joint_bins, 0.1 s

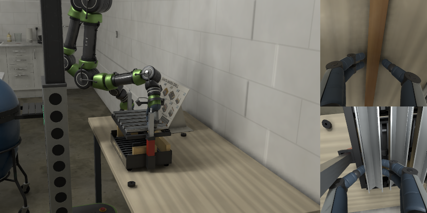R joints 40 -15 118 -29 -81 -131, 290 -461 195, -3 6 -100, 1 100 6, 31, tips 0 -25 145, 12 23 146, -12 23 145. L joints -26 -25 95 -28 -39 -135, 315 143 22, -2 1 -100, 100 3 -2, 38, tips 0 27 144, 12 -28 146, -12 -28 146. Torso joints 830. Base. Camera -205 -1979 728, 32 91 -26, 95 -32 2

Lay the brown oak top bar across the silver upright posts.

128 128 128 128 128 128 34 128 128 128 128 128 128 128 128 128 128 128 128 128 128 128 69 128 134 130 128 124 130 128 124 130 128 128 128 128
